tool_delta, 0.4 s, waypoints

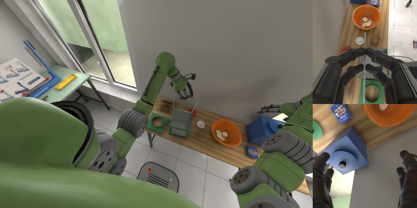R 700 553 287, 16 98 13, -64 0 77, 126, tips 18 -74 147, 18 74 147, -18 74 147, -18 -74 147. L 189 479 395, 58 80 -15, -29 2 -96, 0, tips 18 7 146, 18 -6 146, -18 -8 146, -18 8 146. Base. Head 22 55. Camera 866, 0 82 58, 100 0 0

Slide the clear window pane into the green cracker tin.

R500501500500500500500i500500500r500500500 L505591515501505498500t500498499i500503499m500504498r500495498 B500500500
